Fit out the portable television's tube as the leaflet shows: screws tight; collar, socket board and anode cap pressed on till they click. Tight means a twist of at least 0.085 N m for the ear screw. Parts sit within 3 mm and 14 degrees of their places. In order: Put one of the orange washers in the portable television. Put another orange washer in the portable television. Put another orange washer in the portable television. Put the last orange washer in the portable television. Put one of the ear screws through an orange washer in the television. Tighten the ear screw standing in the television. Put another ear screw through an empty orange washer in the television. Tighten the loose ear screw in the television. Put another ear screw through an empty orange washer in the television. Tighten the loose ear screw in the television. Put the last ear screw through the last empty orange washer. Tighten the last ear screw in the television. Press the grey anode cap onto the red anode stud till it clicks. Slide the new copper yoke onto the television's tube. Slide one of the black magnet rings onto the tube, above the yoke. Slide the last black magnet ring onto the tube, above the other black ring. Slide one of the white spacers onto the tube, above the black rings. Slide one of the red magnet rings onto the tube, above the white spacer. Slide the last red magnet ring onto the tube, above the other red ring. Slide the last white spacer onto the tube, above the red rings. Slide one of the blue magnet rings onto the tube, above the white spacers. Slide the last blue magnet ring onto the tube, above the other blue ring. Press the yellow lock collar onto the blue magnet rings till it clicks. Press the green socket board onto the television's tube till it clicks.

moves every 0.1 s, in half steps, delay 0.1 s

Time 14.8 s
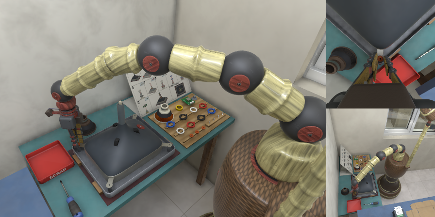C539 R413692422500600500500500400026e500568395

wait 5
R503496499
hold
hold
R506474502
R511448505
R527418518502496501500
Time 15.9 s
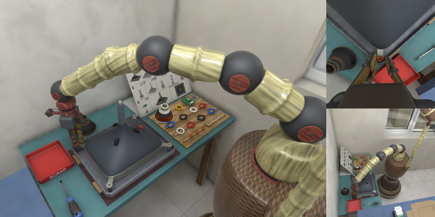C539 R413688422500600500500500400027e502565395

R546406529500492500505
R558400539500490500500
R562404544498490499500
R570414547499488497500
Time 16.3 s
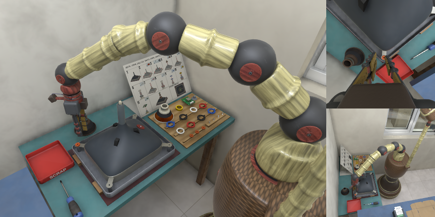C539 R423669429499600500507500400027e511546397

R574422552499488497500
R583438559501486498500
R591454562501484498500
R597472563499484497500
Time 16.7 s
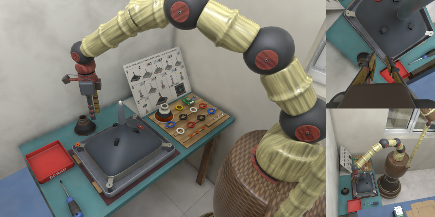C539 R437657439499600500515500401032e522532401

R600484563499484497500
R606496557499482497500
R608498547501482498500
R614498528501482498500
